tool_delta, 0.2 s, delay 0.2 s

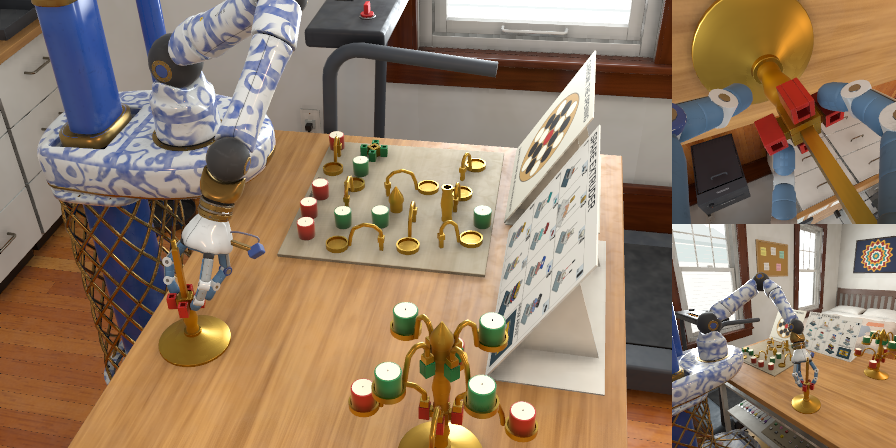R -312 949 1137, -33 88 -33, -63 -47 -62, 53, tips 0 -34 146, 30 17 146, -30 17 146. Base. Camera 1050, -4 58 81, 100 6 0

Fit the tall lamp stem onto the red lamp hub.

R500501478502500500499t500500500i499500500m501500500
